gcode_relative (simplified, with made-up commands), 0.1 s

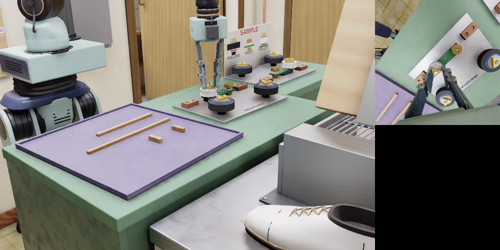R 472 264 73, 1 0 -100, 53 85 1, 27. Base. Camera 1318 -659 417, -67 65 -36, 71 71 -4

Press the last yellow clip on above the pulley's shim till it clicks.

G91 G1 X-0.9 Y-0.3 Z-0.2 A0.0 B0.0 C0.0 S16.0
